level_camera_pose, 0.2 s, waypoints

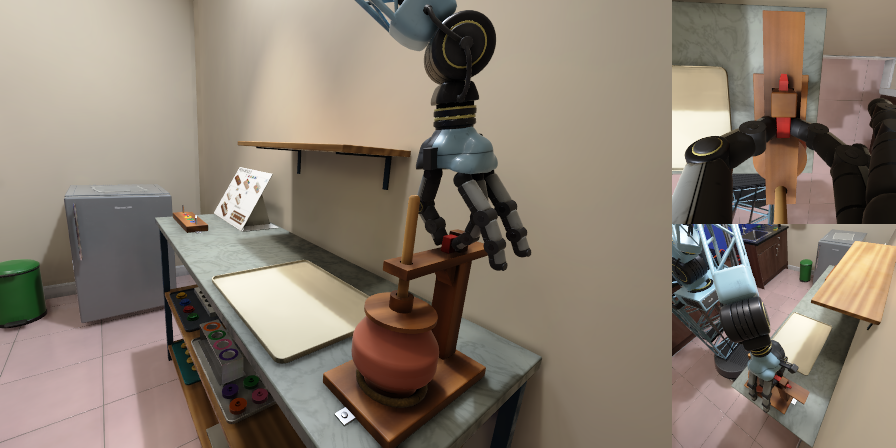R 203 121 489, 15 98 8, 59 -3 -81, 10, tips 0 -19 175, 30 100 175, 0 15 178, -30 95 176. Camera 377, 2 23 97, 100 -7 0
R551530372515598508559497419010t500500500i500500500m500500500r500500500

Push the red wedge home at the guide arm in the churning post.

R551531373517598509559497419010t500499500m500501501r500501500
